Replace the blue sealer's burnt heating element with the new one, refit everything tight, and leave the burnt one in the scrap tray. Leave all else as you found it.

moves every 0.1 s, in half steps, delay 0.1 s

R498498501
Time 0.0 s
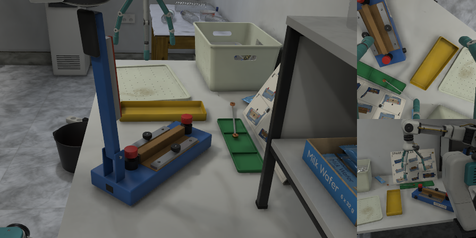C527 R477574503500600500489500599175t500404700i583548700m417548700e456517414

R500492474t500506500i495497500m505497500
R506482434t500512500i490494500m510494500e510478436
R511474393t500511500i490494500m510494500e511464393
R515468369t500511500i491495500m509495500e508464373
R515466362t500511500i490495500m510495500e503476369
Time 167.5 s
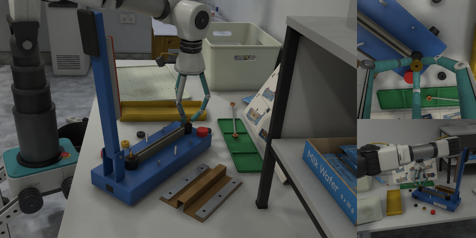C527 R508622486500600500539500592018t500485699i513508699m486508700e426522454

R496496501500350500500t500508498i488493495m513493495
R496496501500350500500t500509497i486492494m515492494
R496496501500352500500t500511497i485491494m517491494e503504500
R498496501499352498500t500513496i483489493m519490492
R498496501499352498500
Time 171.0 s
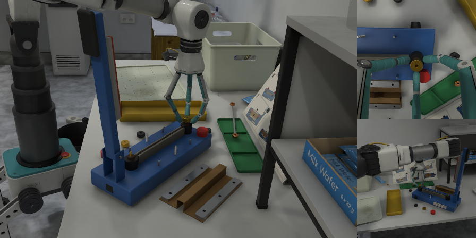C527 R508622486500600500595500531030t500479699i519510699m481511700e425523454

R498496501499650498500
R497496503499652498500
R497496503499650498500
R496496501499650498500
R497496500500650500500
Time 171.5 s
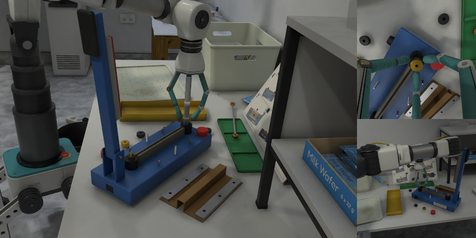C527 R508622486500600499576500435030t500479699i519510699m481511700e426522454

R497498500500650500500
R498498501502652499500
R498496501499650498500
R497496503499644498500
R496496501499606498500
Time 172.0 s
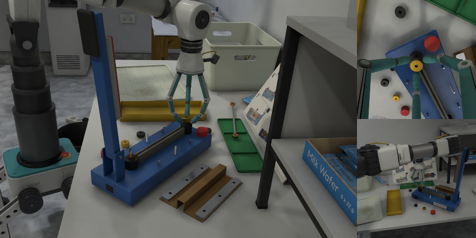C527 R508622486500600500485500401030t500479699i519510699m481511700e426521454

hold
hold
R498498501500508500500
R498498501
hold
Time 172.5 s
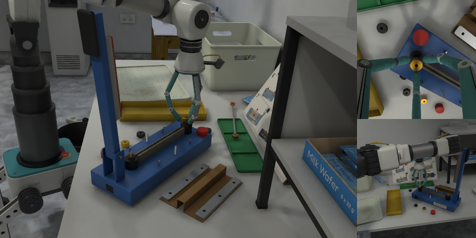C527 R508622486500600499443499418030t500479699i519510699m481511700e426520454

hold
Rt500504501i496498501m505497500
hold
Rt500505500i496498500m505497500
Rt500506500i494497500m505497500
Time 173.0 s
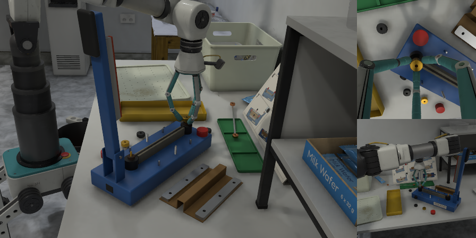C527 R508622486500600499442499418022t500482700i515509700m485509700e426520454

Rt500501499m501500499
Rt500506498i493496497m507496497
Rt500510496i488492494m513492494
Rt500511496i487492494m514492495
R496496501500476500500
R496496501500432500500t500510497i488492495
R496496501500390500500
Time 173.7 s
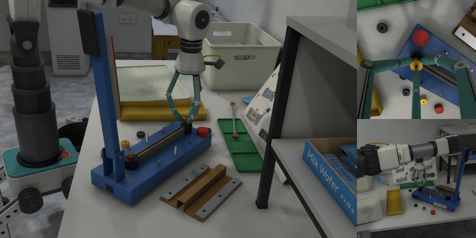C527 R508622486500600499447499415019t500484699i513508700m486508699e427520454

R496496501500362500500
R497496500500352500500e503504500
R497496500500350500500
R498496501500350500500t500511497i485491494m514492495
R497496500500348500500t500513496i484490493m516491494
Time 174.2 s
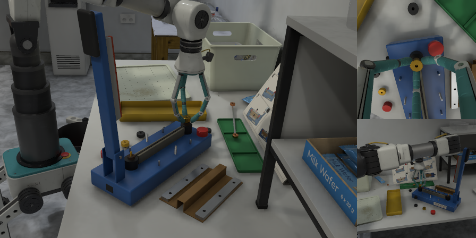C527 R508622486500600499534499406019t500484699i514508700m487508699e426520454

R497496503500348500500t500514495i482489492m518490493
R496496501501348502500e504500502
R496496501498348501500i483489493
R497494500498348501500t500513496
R498494501500348500500
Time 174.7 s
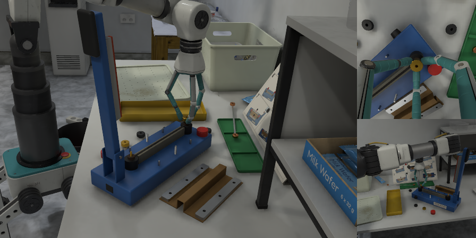C527 R508622486500600500598500480018t500485699i513508699m487508699e426519454

R497496500501348502500e503504500
R498496501501348502500
R497496503500348500500
R497496503500348500500
R497496503500348500500
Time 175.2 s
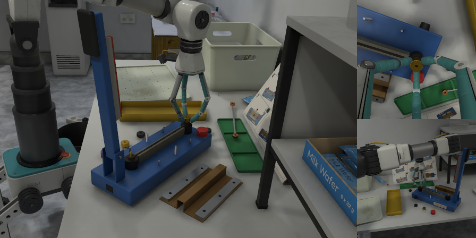C527 R508622486500600500568500574018t500485699i513508699m487508699e427519454

R496496501500348500500e504500502
R496496501500348500500
R496494501500348500500
R496496501500348500500e503506500
R497496500500348500500
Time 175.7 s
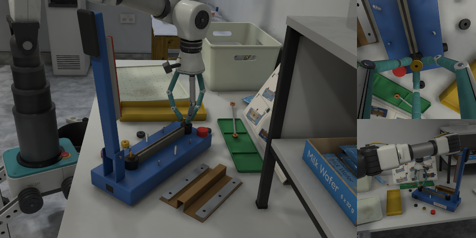C527 R508622486500600500472500596018t500484699i513508699m486508699e427519454

R498496501499348498500
R497496500499348498500
R497496503499348498500
R496496501500348500500e504500502
R497496503500350500500
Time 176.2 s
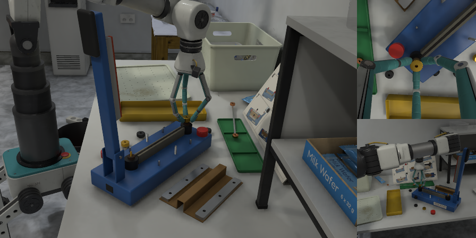C527 R508622486500600500404500526018t500484699i513508699m486508699e427518454

R497496500500374500500
R497494500500416500500
Rt500511497i485491494m515492495
Rt500509497i488492495m513493495
hold
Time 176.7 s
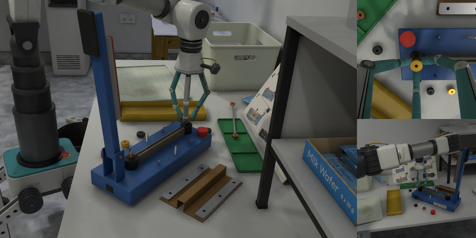C527 R508622486500600500408500461018t500484699i513508699m486508699e427518454

R497496503
Rt500508498i491494497m510495497
R497496503500504500500t500503499i497498499m503498499
R498496501500514500500t500499500i501500500m499500500
R498496501500552500500t500499500i501501500m499501500
R498496501499594498500t500498500i501501500m498501500e503508500
R496496501499628498500t500498500i501501500m498501500
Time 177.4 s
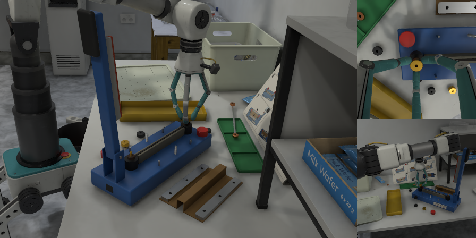C527 R508622486500600500405500467022t500482699i515508700m485508700e427518454

R496498501499642498500t500497500i503502500m497501500
R496498501500648500500
R498498501500650500500m498501500
R498496501500650500500t500499500e503508500
R497496500500650500500m500501500
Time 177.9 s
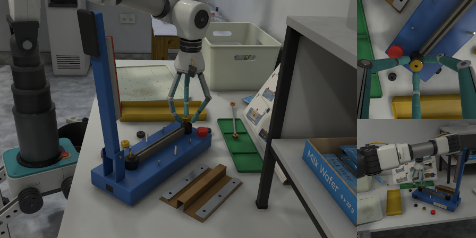C527 R508622486500600499417500555029t500479699i518511700m481510700e427518454

R496496501500650500500
R497498500500650500500
R497498503500650500500
R498498501499650498500
R498496501499652498500e503506500
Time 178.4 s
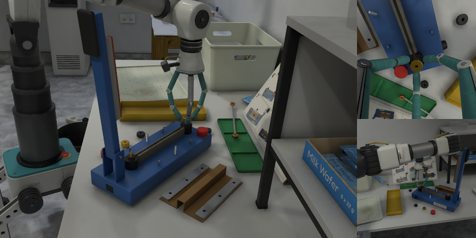C527 R508622486500600500503500600030t500478699i518511700m481511700e427519454

R498496501499652498500
R497496503502650499500
R496498501502650499500
R496498501500650500500
R497496500500650500500e503506500
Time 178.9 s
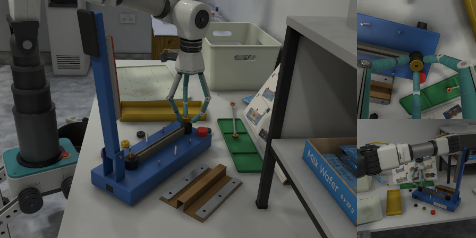C527 R508622486500600500586500550030t500478699i518511700m481511700e426519454

R498496501500650500500
R498496501499650498500
R498498501499650498500
R497498503499650498500
R497498503499652498500e500502500
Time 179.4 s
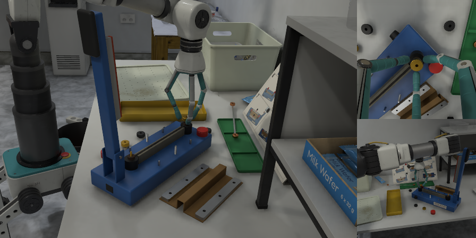C527 R508622486500600499588500453030t500478699i518511700m481511700e427519454

R496496501502652499500
R497496500502652499500
R498496501502650499500
R497496500500650500500e503506500
R498498501499642498500
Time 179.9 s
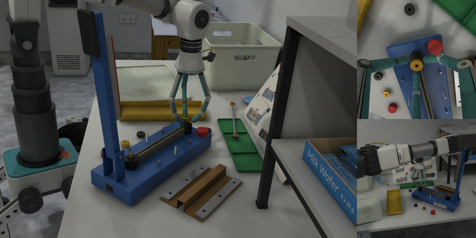C527 R508622486500600500506500400030t500478699i518511700m481511700e426519454

R498496501499606498500
hold
hold
R497498500500508500500
hold
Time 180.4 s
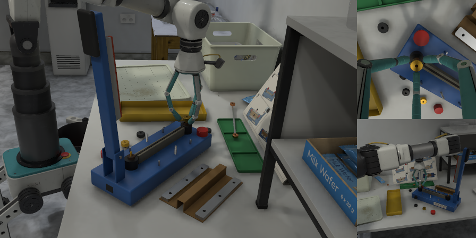C527 R508622486500600500444500417030t500478699i518511700m481511700e426520454

hold
Rt500505500i495497500m505497500
R497496503
Rt500505500i495497500m505497500
Rt500499500i499499500m501499500
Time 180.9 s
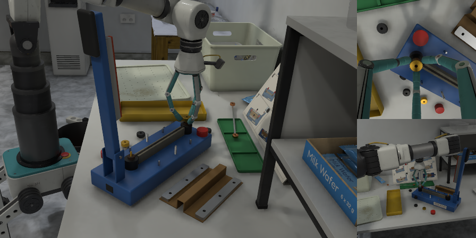C527 R508622486500600500443500418022t500482699i515509700m485509700e426520454

Rt500505498i492495497m507496497
Rt500510496i486492494m513492494
Rt500514495i481489492m518490492
Rt500513496
R497496503500476500500
R497496500500432500500
R497496500500390500500
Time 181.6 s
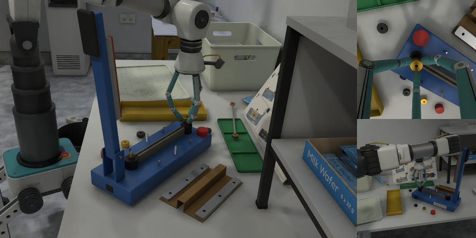C527 R508622486500600500444500417018t500484698i513508699m487508699e426520454

R497496500500364500500e503504500
R496496501500354500500
R497496503500350500500
R496496501500348500500
R497496503500348500500
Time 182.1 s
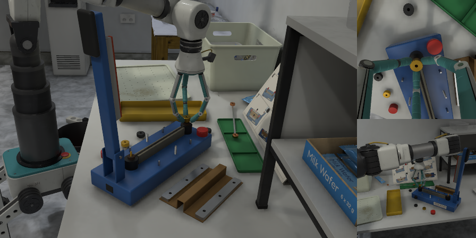C527 R508622486500600500525500403018t500484698i513508699m487508699e426520454

R496496501498348501500e504500502
R497496500498348501500
R497496500498348501500
R497496500501348502500
R496496501501348502500e503504500
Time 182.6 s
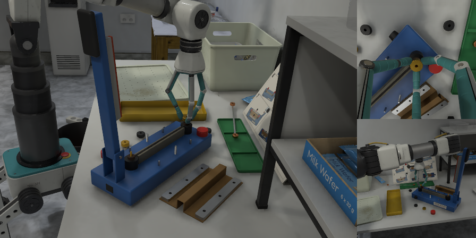C527 R508622486500600499596500471018t500484698i513508699m487508699e426519454

R496496501500348500500
R496496501500348500500
R496496501500350500500
R498496501498350501500
R498496501498350501500i483488493m518491494e503506500
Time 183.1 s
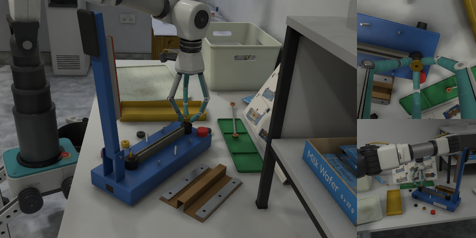C527 R508622486500600500575500567018t500485698i513509699m486508699e426519454

R498496501500348500500
R497496500500348500500
R496496501500348500500
R496496501500348500500
R496496501500348500500
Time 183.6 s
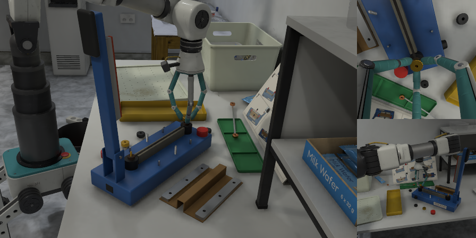C527 R508622486500600500482500598018t500485698i513508699m486508699e426519454

R497496500500348500500e503504500
R498496501500348500500
R498496501500348500500m519492493
R497496503500348500500
R497496503500348500500
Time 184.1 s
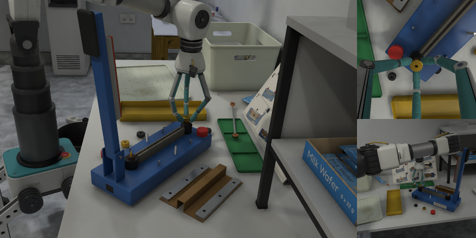C527 R508622486500600500407500536018t500484698i513508699m486508699e427519454

R496496501500374500500
R496496501499416498500
hold
hold
hold
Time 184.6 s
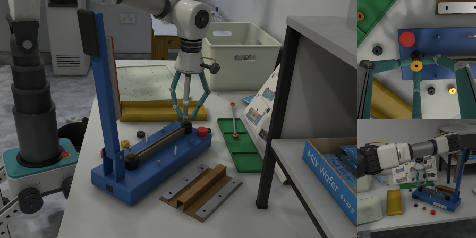C527 R508622486500600499407500462018t500484699i514507700m487508699e427518454

Ri482491492m517491493
Rt500509497i486493495m513493495
R497496500500504500500t500503499i495497498m504498498
R497496500500514500500t500499500i501500500m499500500
R498496501500552500500t500499500m499501500e504506502
R498496501500594500500t500499500i501501500m499501500
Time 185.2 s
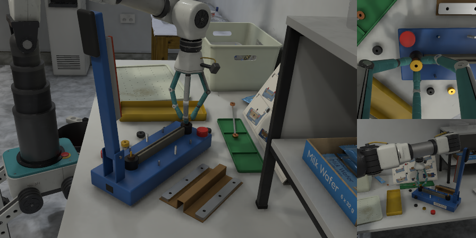C527 R508622486500600499407500464021t500482699i515508700m486509699e427518454

R498496501500628500500t500498500i502502500m498501500
R498496501500644500500t500497500i503502500m498501500e503506500
R497496500500648500500m498501500
R498496501499650498500t500499500i502501500m498501500
R496498501499650498500i501501500m498501500
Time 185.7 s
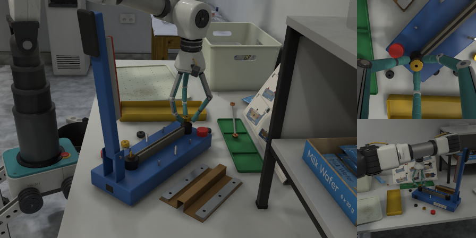C527 R508621486500600500412500547028t500479699i518510700m483511699e427519454

R497498503499650498500t500500501m498500500e503506500
R497498503500650500500t500499501
R498496501502650499500
R498498501500650500500
R498496501499650498500
